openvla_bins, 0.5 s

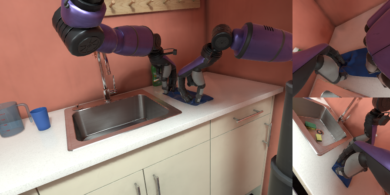R 249 2 955, 20 89 41, -70 -16 70, 24, tips 26 57 218, 42 107 219, 11 106 219, -17 70 114, -37 69 104. L 142 -51 1137, 7 95 31, -49 31 -81, 46, tips 26 -45 217, 41 -118 220, 11 -118 219, -17 -70 115, -37 -68 104. Camera 1306, -12 -93 -35

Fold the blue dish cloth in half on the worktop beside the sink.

129 128 124 128 128 128 33 128 128 128 128 128 128 128 128 128 128 128 129 128 127 128 128 128 128 128 128 128 71 128 128 128 128 128 128 128 128 128 128 128 128 128 128 128
